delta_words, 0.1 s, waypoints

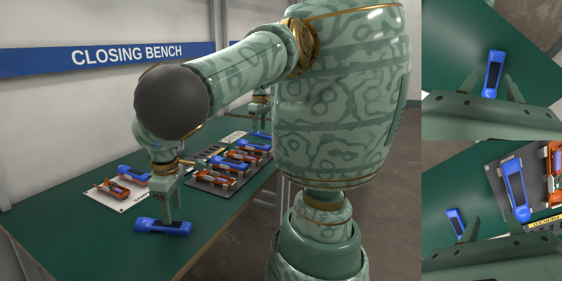R 199 358 1085, -1 100 0, -70 -1 -72, 53. L -124 400 555, 1 100 0, -25 0 -97, 53. Base. Camera 452, -2 35 94, 100 5 0

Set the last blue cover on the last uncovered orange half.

R right 22 down 3 away 40 ccw 3 L left 3 down 12 near 7 ccw 4 B500501500
